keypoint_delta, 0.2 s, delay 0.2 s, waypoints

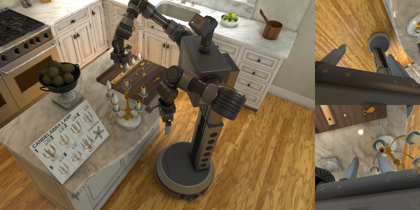R -205 998 1261, 0 100 0, 87 0 -50, 49. L 66 900 737, 0 100 0, -21 0 98, 110. Base. Camera 1341, 3 73 69, 100 -4 0

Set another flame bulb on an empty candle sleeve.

R497545596488500485511500515 L500501500 B500500501
